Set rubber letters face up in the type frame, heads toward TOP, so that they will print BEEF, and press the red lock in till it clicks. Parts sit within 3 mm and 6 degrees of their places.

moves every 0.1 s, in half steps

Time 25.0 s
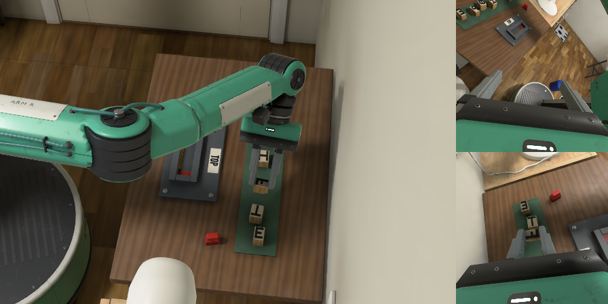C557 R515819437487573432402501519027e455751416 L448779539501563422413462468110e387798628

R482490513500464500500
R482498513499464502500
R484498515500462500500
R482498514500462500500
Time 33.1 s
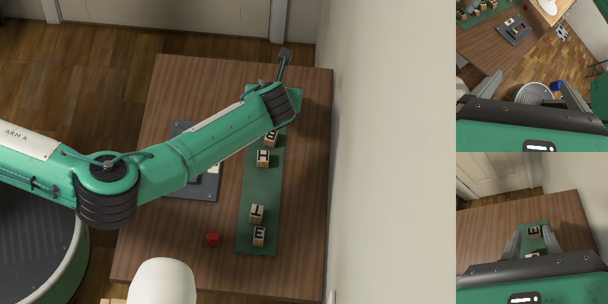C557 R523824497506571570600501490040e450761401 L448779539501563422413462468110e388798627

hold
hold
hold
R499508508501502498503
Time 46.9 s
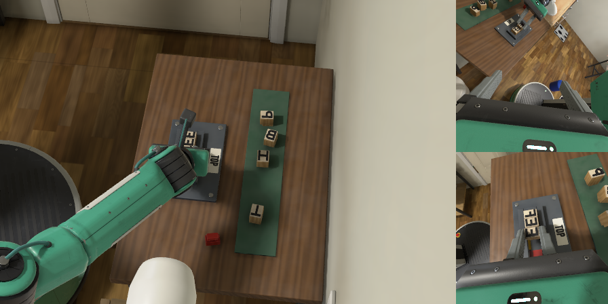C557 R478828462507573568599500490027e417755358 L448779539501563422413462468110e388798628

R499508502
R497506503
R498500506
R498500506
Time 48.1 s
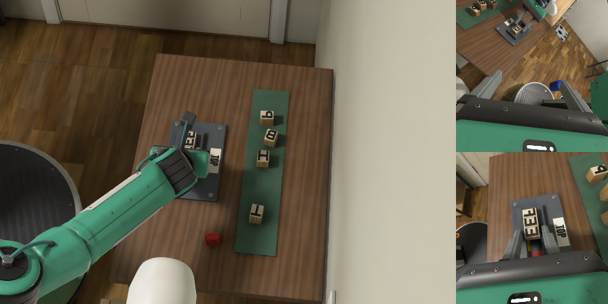C557 R478830463507573568599500489037e418756359 L448779539501563422413462468110e388798628

R497478501
R499462502498502499503
R507464505500512500500
R515476506500522500500
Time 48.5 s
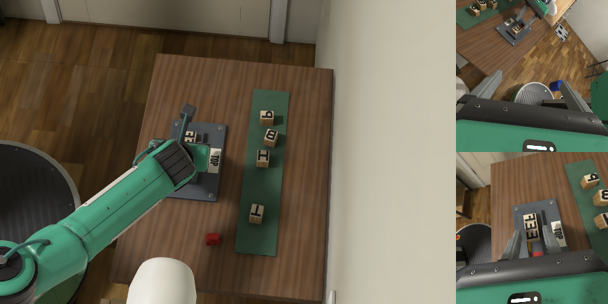C557 R479824463510573568599500486040e417754358 L448779539501563422413462468110e388798628

R523486507501530498500
R527494508501536498500
R529498509500538500500e517476513
R529498509500538500500e523484519
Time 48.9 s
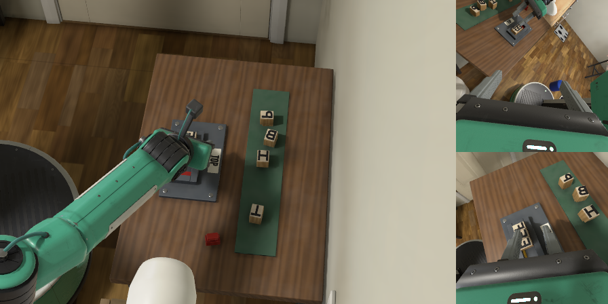C557 R485823464527573563592500461040e418750359 L448779539501563422413462468110e388798627

R528498511500538500500e521496517
R527498508500538500500e523506519
R529498509500540500500
R529498509500540500500
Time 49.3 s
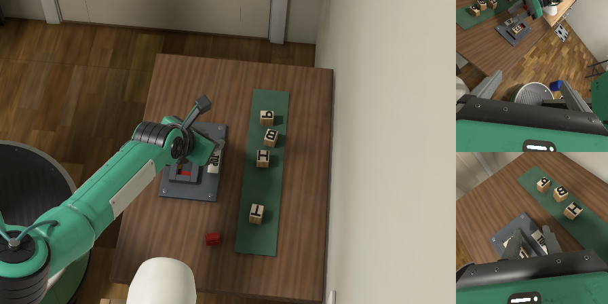C557 R492823466544573552577500436040e423751363 L448779539501563422413462468110e387798628

R531496509501538498500
R531496509501538498500
R529498509503540499500
R529498509501540498500e536508535
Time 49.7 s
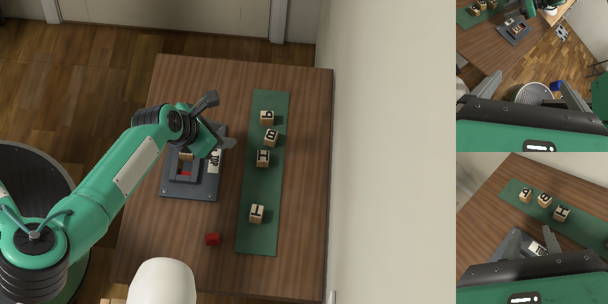C557 R499823468558573538554500416040e428754368 L448779539501563422413462468110e387798628

R529498509500538500500
R529496509500538500500
R529498509500538500500
R527498508500538500500
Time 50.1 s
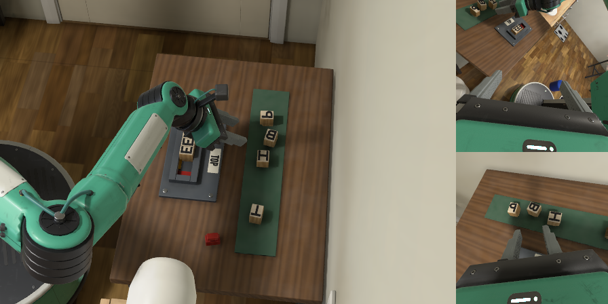C557 R506823470566573519528500404040e436756377 L448779539501563422413462468110e387798628

R529496509498538499500e541502556
R529500509498538499500e541490561
R529498509501538498500e537492559
R527498508501538498500e534500558
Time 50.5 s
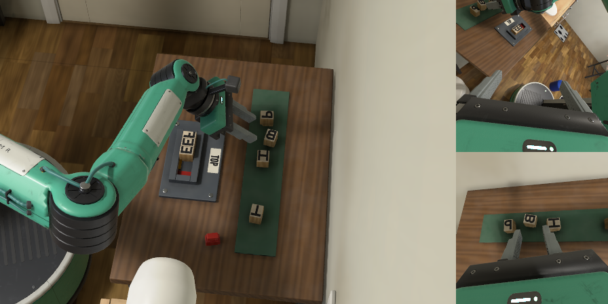C557 R513823472569572499499500400040e445755389 L448779539501563422413462468110e387798628

R525500507500536500500e532508561
R523502507498532499500e529508560
R519506505498526499500
R514506503500518500500
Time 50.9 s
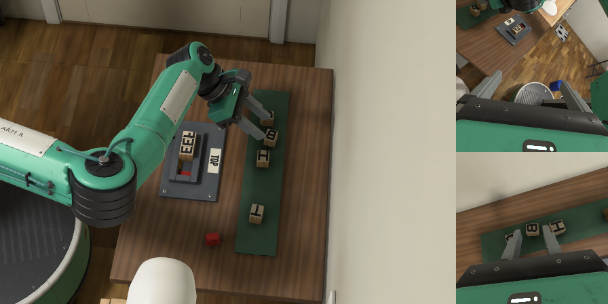C557 R518824473567572482474500403040e450756400 L448779539501563422413462468110e388798628

R504504501
R498500499500502500500
hold
hold
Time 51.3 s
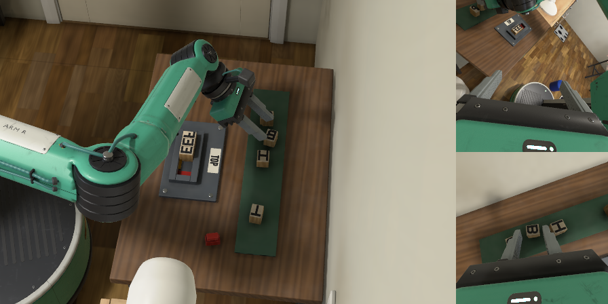C557 R519825473566572479471500404040e451757402 L448779539501563422413462468110e388798628

R517508496501502498503
R532518489501504498500
R523522490500502500497
R508520497
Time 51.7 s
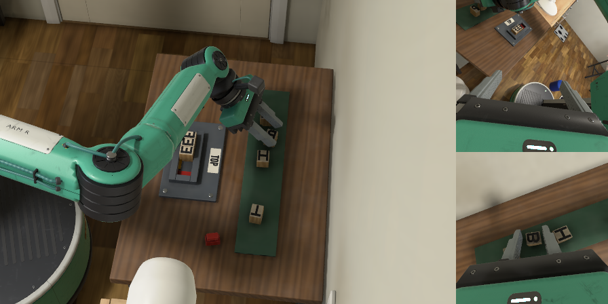C557 R524829472566572478469500405038e451759403 L448779539501563422413462468110e388798628

R501512498
R498504499
hold
hold
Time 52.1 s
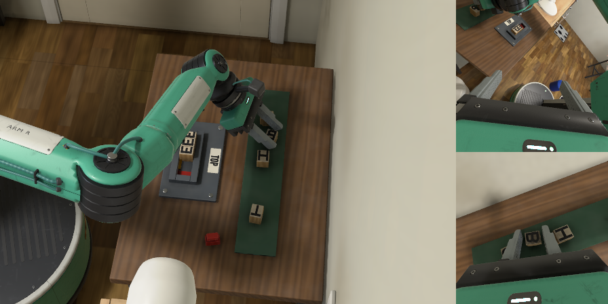C557 R524830472566572479469500405038e451760403 L448779539501563422413462468110e388798628

R498498499500500500462
hold
hold
hold
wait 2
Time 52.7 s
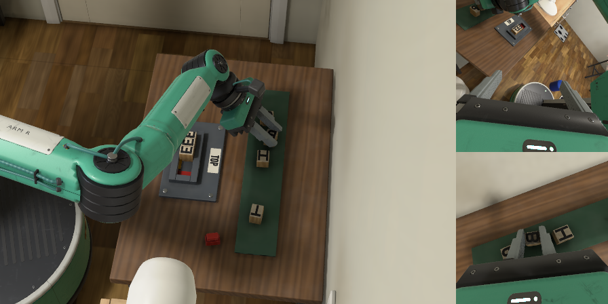C557 R524830472566572479469500405027e451760403 L448779539501563422413462468110e388798628

R498470499
R496444499501502498500
R485444494500512500500e503474503
R471462491500522500500e504478512
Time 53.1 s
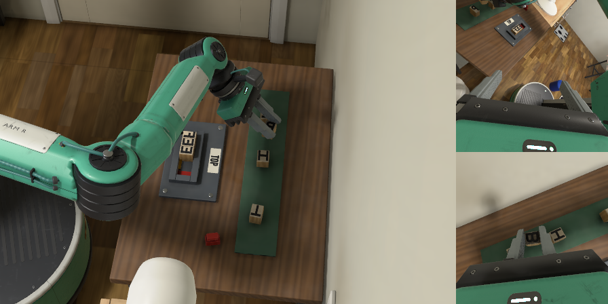C557 R522821471565572475463500407027e451756402 L448779539501563422413462468110e387798628

R464478488498528499500
R457494484497534501500
R456498481500536500500
R453500482500536500500
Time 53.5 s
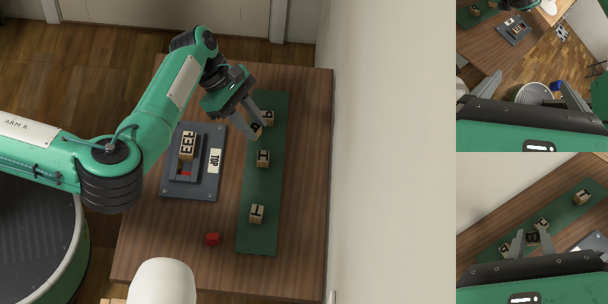C557 R513819467557572459441500419027e452756405 L448779539501563422413462468110e387798628

R455498483500536500500
R455498483500536500500
R455498483499534502500
R455498483499534502500e508496518
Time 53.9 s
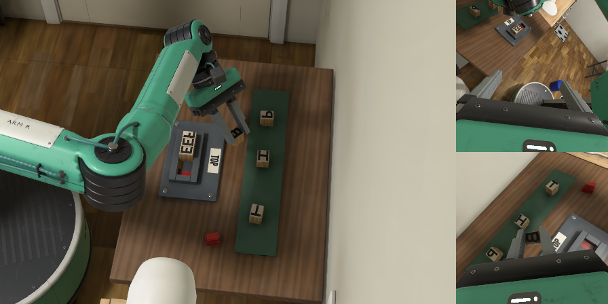C557 R503819464543572446422500438027e453758407 L448779539501563422413462468110e387798628

R455498483498536499500e507480522 Le501502498
R457498484498536499500e506476519
R457498484499536502500e504478517
R456498481501536503500e503482514
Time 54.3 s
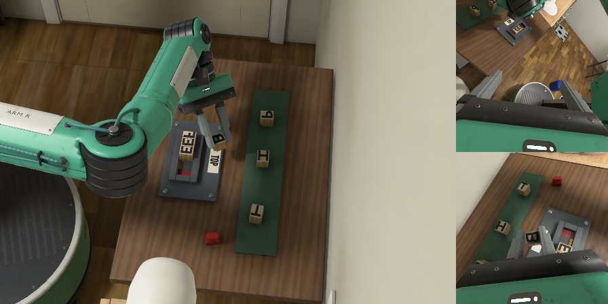C557 R494819460527571435408500461027e454753410 L448779539501563422413462468110e387798627

R455498483500534500500e502484507
R455498483500534500500e502482511
R455498483500536500500e501478509
R455500483500536500500e500480506
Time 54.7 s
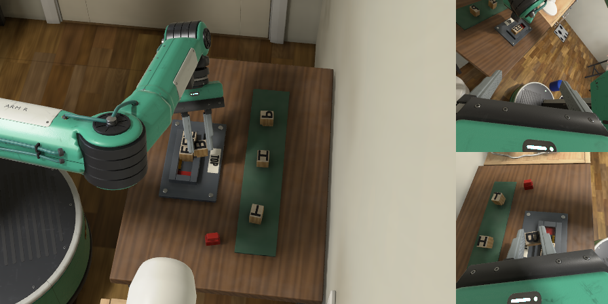C557 R485819456509571430401500487027e454748411 L448779539501563422413462468110e387798627

R459500484500534500500e500480506
R461506483499530502500e500484506
R471514487501524503500e501486509
R479520492502516501500e502488511
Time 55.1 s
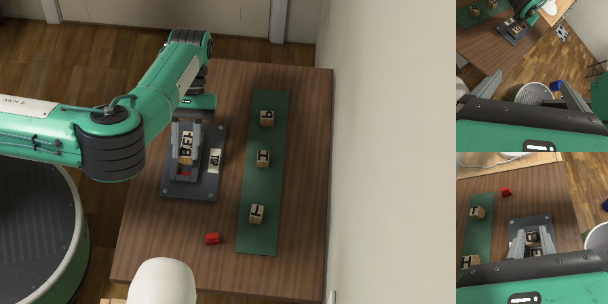C557 R477822453494571430400499508027e453744412 L448779539501563422413462468110e387798627

R489512496500508500500e502492511
Re502500507
hold
R497498501
R497500501
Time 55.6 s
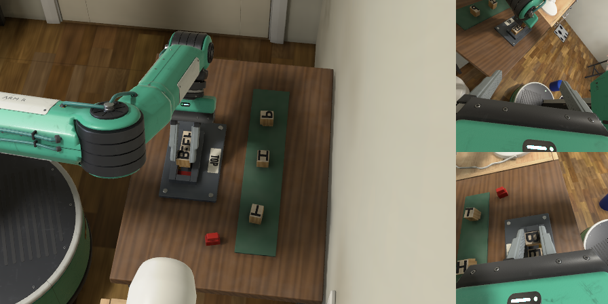C557 R477823453492571430401499510027e453743412 L448779539501563422413462468110e388798627

R499512504501500498500
R500522506
R500518504
R504510501
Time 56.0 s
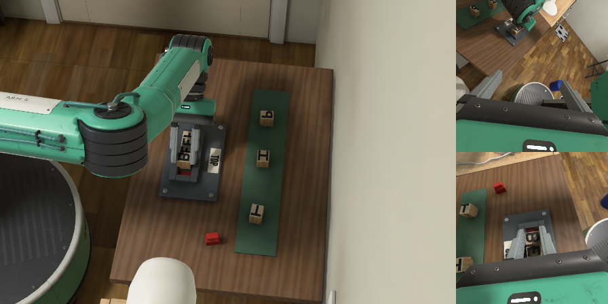C557 R477827454493571430401500510027e454745414 L448779539501563422413462468110e388798627

R502508501
R497508501
R499506504
R499502504
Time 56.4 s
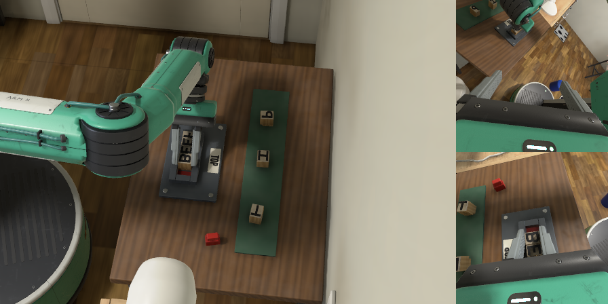C557 R477829454493571430401500510027e454746415 L448779539501563422413462468110e388798627

R497502503
R497502501
R497502501
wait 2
R499502502500500500515
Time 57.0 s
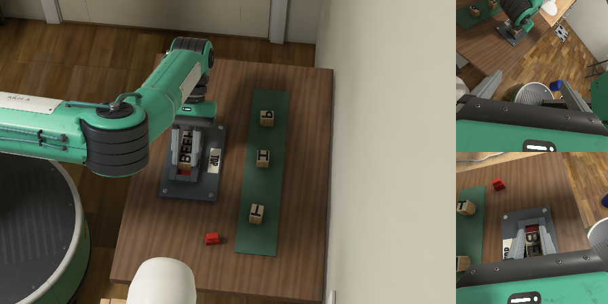C557 R477829454493571430401500510027e455746415 L448779539501563422413462468110e388798627

R499502502500500500510
hold
hold
R496486499
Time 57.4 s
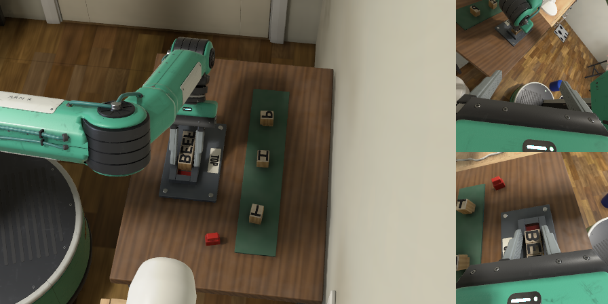C557 R477830455493571430401500510037e455747416 L448779539501563422413462468110e387798627

R496468499
R503462486502498501505
R512472462502494501500
R522484438503492499500
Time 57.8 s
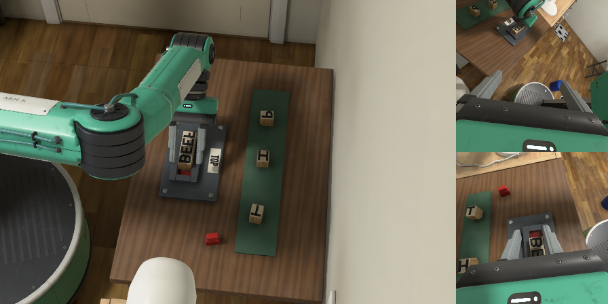C557 R479823451494572430400500508042e453743411 L448779539501563422413462468110e388798627

R527494423504490500500
R530496415504486500500
R531498413503486499500e471488440
R529500419502488501500
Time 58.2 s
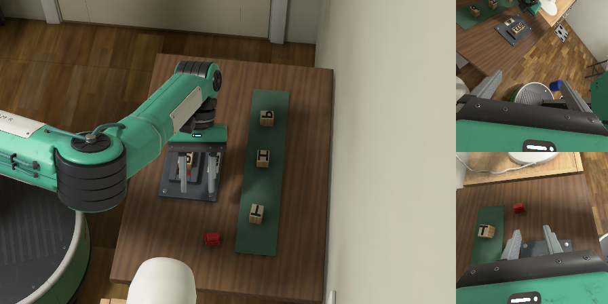C557 R485823433501574433400500499042e447740396 L448779539501563422413462468110e387798627

R528502425504488501500
R524510436503488499500
R516516453501492498500
R508516473500496500500
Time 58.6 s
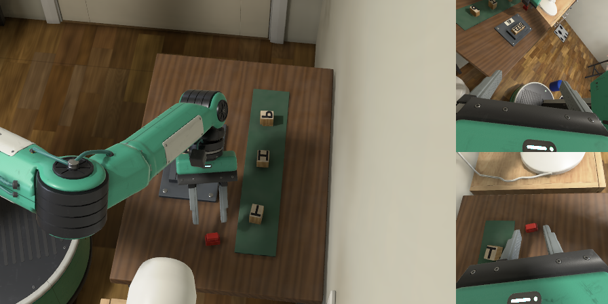C557 R491825418506575434400500491042e441741386 L448779539501563422413462468110e387798627

R502506490
R498498499
hold
hold
